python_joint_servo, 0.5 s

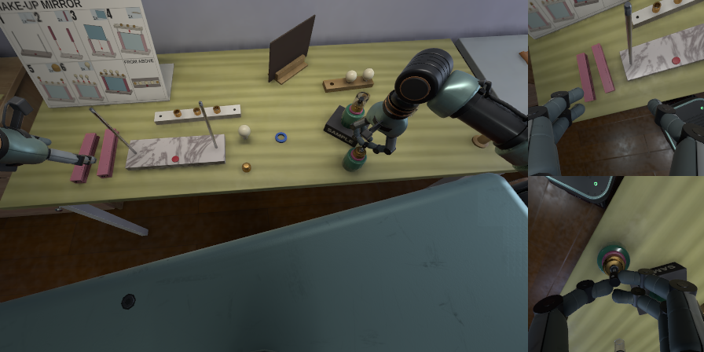R joints -9 67 129 65 -95 10, 363 -370 106, 4 0 -100, 90 44 4, 1, tips 0 -12 130, 12 10 131, -12 2 128. L joints 9 56 132 55 -98 95, 463 339 203, 43 -3 -90, -46 -87 -19, 82, tips 0 50 145, 12 -49 146, -12 -49 146. Torso joints 672. Base. Camera 111 -16 631, 40 -11 -91, -26 -97 0
right.servo_j([-0.156, 1.176, 2.258, 1.137, -1.656, 0.176])
right.gripper.move(0.001)
right.move_thumb(0.000, -0.012, 0.130)
right.move_index(0.012, 0.010, 0.131)
right.move_middle(-0.012, 0.002, 0.128)
left.servo_j([0.161, 0.978, 2.309, 0.960, -1.712, 1.656])
left.gripper.move(0.082)
left.move_thumb(0.000, 0.050, 0.145)
left.move_index(0.012, -0.049, 0.146)
left.move_middle(-0.012, -0.049, 0.146)
torso.move(0.672)
base.move(0.000, 0.000, 0.000)

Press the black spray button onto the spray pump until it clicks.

right.servo_j([-0.165, 1.135, 2.257, 1.094, -1.670, 0.161])
right.gripper.move(0.000)
right.move_thumb(0.000, -0.006, 0.126)
right.move_index(0.012, 0.002, 0.127)
